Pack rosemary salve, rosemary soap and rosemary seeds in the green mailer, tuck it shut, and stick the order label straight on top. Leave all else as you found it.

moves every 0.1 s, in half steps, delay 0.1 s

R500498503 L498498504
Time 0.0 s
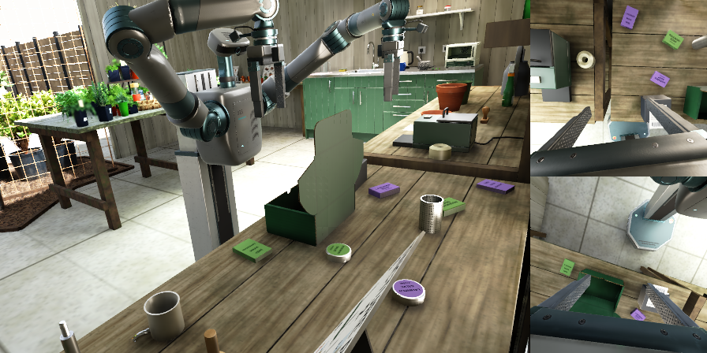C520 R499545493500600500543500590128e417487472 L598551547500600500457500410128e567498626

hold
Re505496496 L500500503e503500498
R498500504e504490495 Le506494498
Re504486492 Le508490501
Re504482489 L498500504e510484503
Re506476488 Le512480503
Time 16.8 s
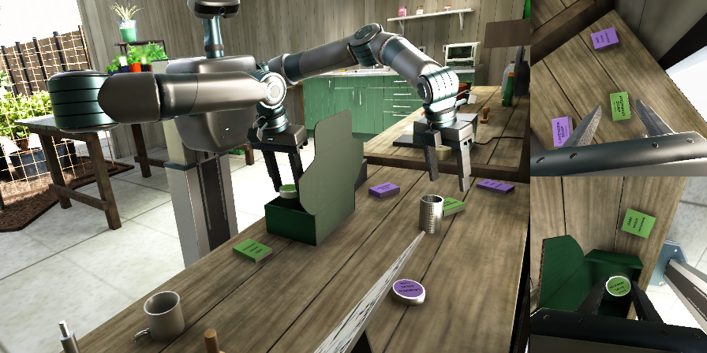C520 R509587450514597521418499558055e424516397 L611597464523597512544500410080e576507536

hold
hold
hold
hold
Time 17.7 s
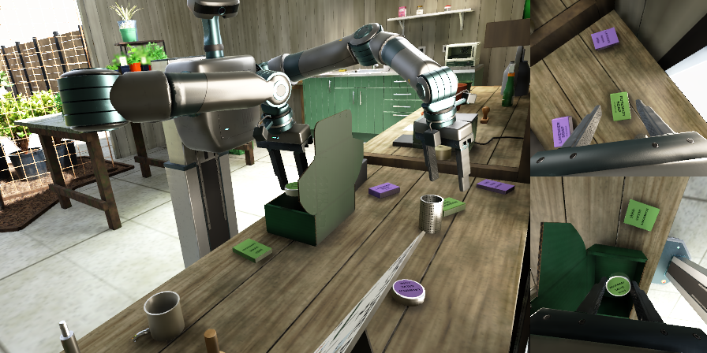C520 R511588452515597521419500558055e427516397 L611597464523597511544500410080e576507537

hold
hold
Le503518498
Le510532500
Le515542507
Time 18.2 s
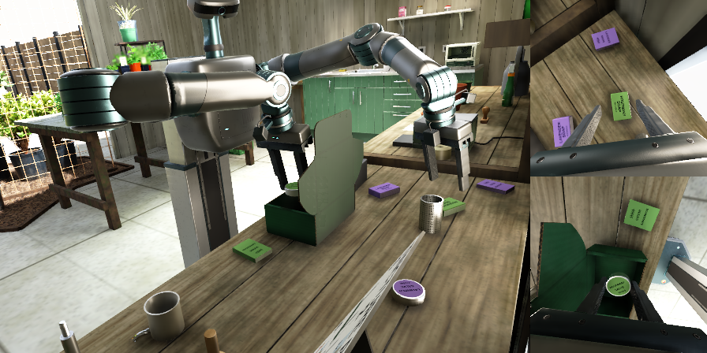C520 R511588452515597521419500558055e427516397 L611597464523597511544500410080e576507537

Le516548505
Le514544505
hold
hold
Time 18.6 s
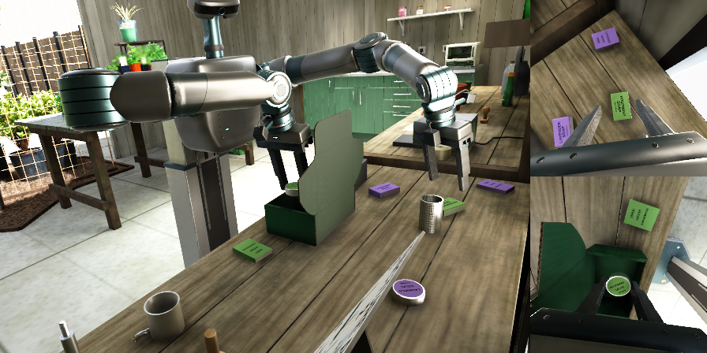C520 R511588452515597521419500558055e427516397 L611597464523597511544500410080e579513539

hold
hold
R497522500 L501524502
R496548498 L503550500
R496574498 L503568500
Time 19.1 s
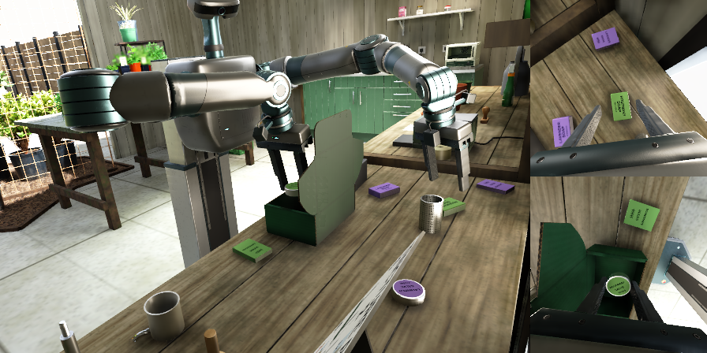C520 R511588452515597521419500558055e427516397 L611597464523597511544500410080e580515539

R499586498 L501566502
R498584501e510538497 L500556503
R498576504 L500546503
R498558504 L500528503
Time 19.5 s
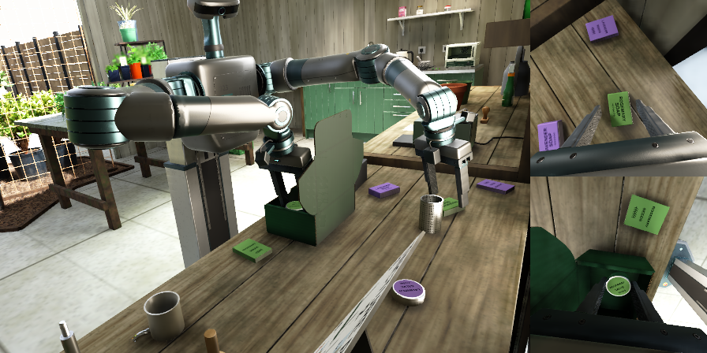C520 R511603451515597521419500558055e427524396 L611609464523597512544500410080e580522538

R500542503
R501524502
R500512503
R500504503
